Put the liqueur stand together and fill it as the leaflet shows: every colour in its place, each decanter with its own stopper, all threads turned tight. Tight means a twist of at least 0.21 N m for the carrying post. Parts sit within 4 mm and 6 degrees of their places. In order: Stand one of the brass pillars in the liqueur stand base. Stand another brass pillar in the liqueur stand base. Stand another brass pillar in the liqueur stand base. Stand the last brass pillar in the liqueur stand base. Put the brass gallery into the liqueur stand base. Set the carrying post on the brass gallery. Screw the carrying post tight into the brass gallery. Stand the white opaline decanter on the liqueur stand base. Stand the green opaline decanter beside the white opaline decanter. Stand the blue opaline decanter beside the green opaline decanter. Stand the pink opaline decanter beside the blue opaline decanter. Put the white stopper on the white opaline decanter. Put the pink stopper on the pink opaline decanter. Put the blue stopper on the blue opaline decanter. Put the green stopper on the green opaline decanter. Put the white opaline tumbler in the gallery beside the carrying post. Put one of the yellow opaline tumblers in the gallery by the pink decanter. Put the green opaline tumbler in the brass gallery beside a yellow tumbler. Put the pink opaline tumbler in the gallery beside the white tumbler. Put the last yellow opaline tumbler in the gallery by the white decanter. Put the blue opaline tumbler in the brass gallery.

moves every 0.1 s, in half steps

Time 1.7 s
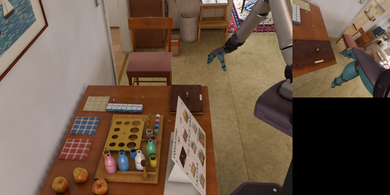C537 R589732634500600500435500576096t515488623i521606624m504606625r487607622l472604602e630606572

R502498498
hold
Ri501500500r500489501l500498501
Ri502500500m501500500r500458494l502476507
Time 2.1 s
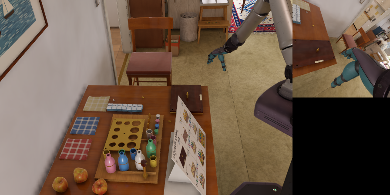C537 R589732634500600500435500576096t515488623i522605624m504606625r487600622l472603603e630606572

Rm502500500r502436467l506446496
Rm502500500r503448447l507439468
Ri501500500r502476456l504462454
Rl502488463
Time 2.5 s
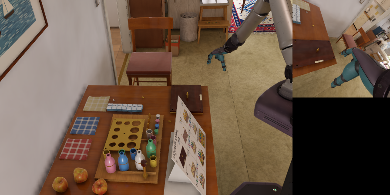C537 R589732634500600500435500576096t515488623i523605624m506606625r490539572l478538570e630606572

Rl500500483
R500500498t500501500i500499500m500499500r500501495l501500494
R505508486500494506500t500512501i500485501m500488500
R513518467497486516500i500485501
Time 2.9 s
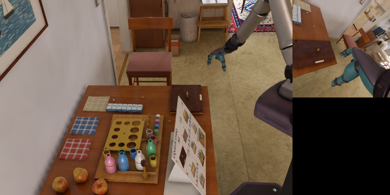C537 R589732633499600500434499575089t515494624i524596626m506600625r490540567l479539560e630606573

R522530448494478524500t500514501i500487500m500488500
R527536438492474529500t500512500i500489500m500488500
R527538432491470533500t500513500i500488500m500488500
R528538430491470535500t500513500i500488500m500488500
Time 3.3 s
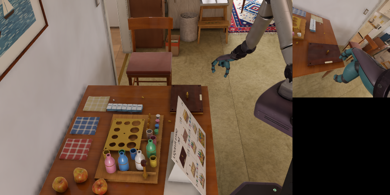C537 R592739623482598494423490564058t515510624i524581625m506585625r490540566l479539559e635610577

R528540430491470535500t500512500i500488500m500488500
R526540430489470533500t500510500i500488500m500488500
R526542430489470533500t500509500i500495500m500488500
R526540430489468533500t500508500i500495500m500495500
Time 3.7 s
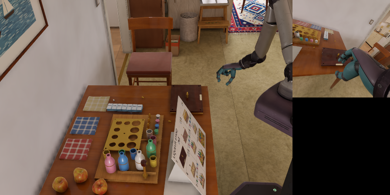C537 R596746610465592483416477550032t515522624i524569625m506570626r490540566l479539559e643619586

R526542430491470535500t500503500i500498500m500496500
R526542430491470535500t500499500i500499500m500499500
R525542432491470533500t500504499i500497499m500495499r500500499
R525542432491470531500t500501500i500499500m500499500r500500499
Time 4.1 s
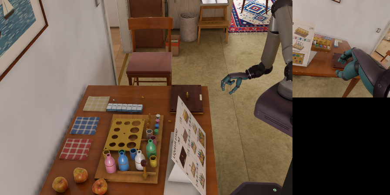C537 R600753598451582471415461535026t515526624i524567625m506567625r490540566l479539559e651634595

R523538440492472529500t500505499i500497499m500498499
R518532447492476525500t500500501i500501500m500501500r500500501
R513522463495484518500
hold
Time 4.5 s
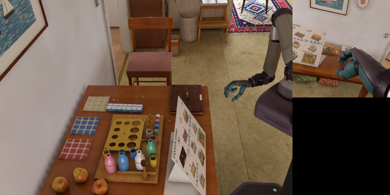C537 R603758589444573461417451526025t515527625i524567625m506567625r490540566l479539559e655647599

Rt500499500
hold
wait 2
B501500501
B507503508
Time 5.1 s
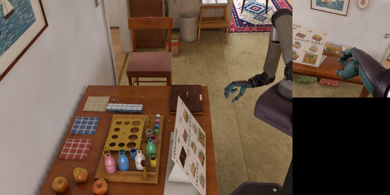C537 R603758589444573461417450526026t515526625i524567625m506567625r490540567l479539559e655649600

B517507519
R496500498500498500500 B529513532
B540518544
B549523555
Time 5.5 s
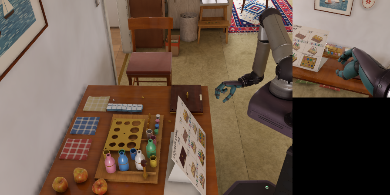C537 R586758589448573456415450519026t515526625i524567625m506567625r490540567l479539559e637649604

B555526562
B559529567
B560529568
B559529568
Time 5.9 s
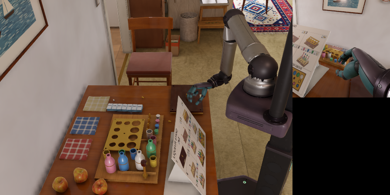C537 R551758585456573448413450504026t515526625i524567625m506567625r490540567l479539559e594649608

R502498498 B556527564
B551524558
B543520549
B533515538
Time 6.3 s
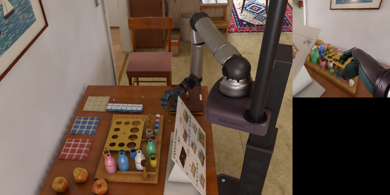C537 R515758573466573441414451489026t515526625i524567625m506567625r490540567l479539559e555648605

B522510525
B511505512
hold
hold
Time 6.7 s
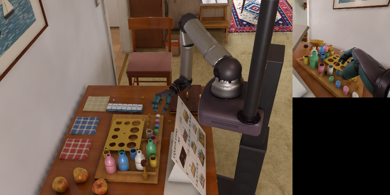C537 R503758568470573439415450483026t515526625i524567625m506567625r490540567l479539559e544648602

hold
hold
hold
hold
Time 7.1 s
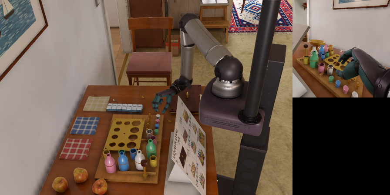C537 R503758568470573439415450483026t515526625i524567625m506567625r490540567l479539559e544649602

hold
R496488506504510494500
R489476513509518489500
R482474523514528481500
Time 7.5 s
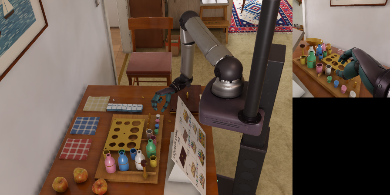C537 R502756570469576443412454488026t515526625i524567625m506567625r490540567l479539559e545645601

R480480526516534477500
R478488528516536475500
R476492528516538475500
R476494528516536477500
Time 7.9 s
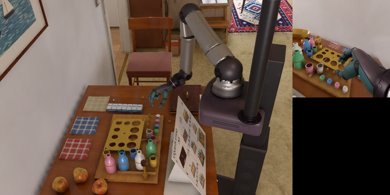C537 R497754575470585457405469504026t515526625i524567625m506567625r490540567l479539559e544634597

R476496528518536477500
R476498528518536475500
R474502528518538475500
R476508528516538475500
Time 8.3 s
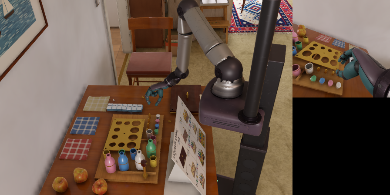C537 R493755581475593472405481523026t515526625i524567625m506567625r490540567l479539559e541627591

R476514526516538475500
R478524526518536475500
R478536524518536475500
R480550521518536475500
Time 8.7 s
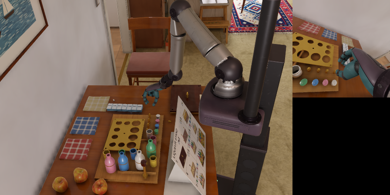C537 R489760587485598486410492542026t515526625i524567625m506567625r490540567l479539559e532624583

R481560517518538475500
R485568513518538475500
R489572507518534477500
R494568506513524483500
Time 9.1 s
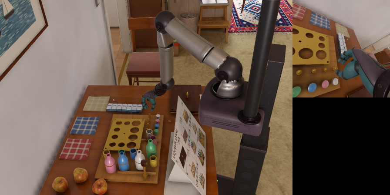C537 R487770589496600496419499559026t515526625i524567625m506567625r490540567l479539559e515632571

R498558502509514491500
R500538502
R502518502
hold
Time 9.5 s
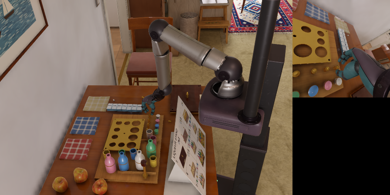C537 R486778589500600500423500564026t515526625i524567625m506567625r490540567l479539559e508639566

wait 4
R502498500
hold
hold
R504518500t500507499i500496500m500496500
R504536500
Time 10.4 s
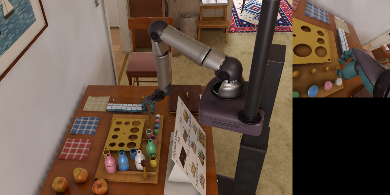C537 R487779590500600500423500564022t515529624i524565625m506565625r490540567l479539559e507640566

R504542500m500496500
R502530500t500503500i500496500m500496500
R502514500t500502500m500496500
Rt500502500i500496500m500496500
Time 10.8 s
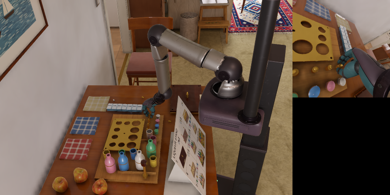C537 R487785590500600500423500564012t515533624i524561625m506560625r490540567l479539559e506646567

Rt500503500i500496500m500496500
Rt500503500i500496500m500496500
Rt500503500i500496500m500495500
Rt500499500i500496500m500495500
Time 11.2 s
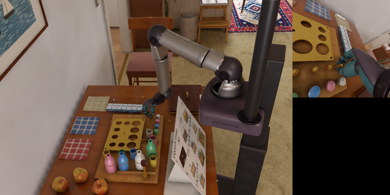C537 R487785590500600500423500564006t515535624i524557625m506556626r490540567l479539559e506646567

Rt500501500i499500500m500500499r500500499
Rt500506498i499499499m500499498l500500499
Rt501512497i499498499m500498498r500500497l500500498
R502494500t501512496i499495498m500496498r500500497l501500497
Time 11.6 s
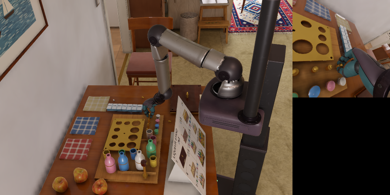C537 R487785590500600500423500564005t515537624i523557625m506556625r490540565l479539558e506646567

R502474502t501510497m500495498r500500497
R505454510i499493498r500500497l501501497
R519446540500498500500r500500497
R537452571i499494498r500500497l500500498
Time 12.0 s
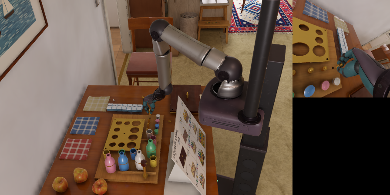C537 R488778593500600500422500563004t515537624i524556625m506556625r490540561l479540555e509640568

R552466598500496500500r500500497l500500498
R557476611
R559484615500496500500r500501497l500501498
R559490615
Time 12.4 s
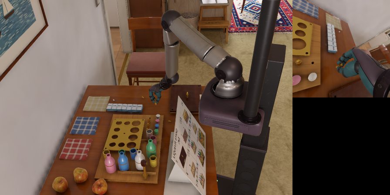C537 R498774612500600500421500562004t515537624i524556625m506556625r490540558l479540552e522636582

R559494617500496500500
R559496617r500501499l500501499
R559496615500496502500e607514571
R559498615500496502500
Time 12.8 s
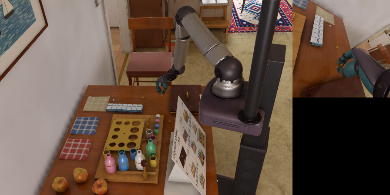C537 R508773633500600500420500560004t515537624i524557625m506556625r490541557l478541551e539637596

R559498615t500509497r499501499
R559500615500496500500
R559500613e607540545
R557502611502496500500e564542529
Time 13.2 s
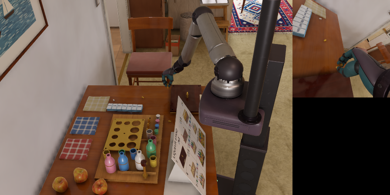C537 R518774653500600499419500558004t515537624i524556625m506555625r490542556l478541551e561642606

R550504598e517540515
R544508582500496500500e491542509
R531512561
R523516542
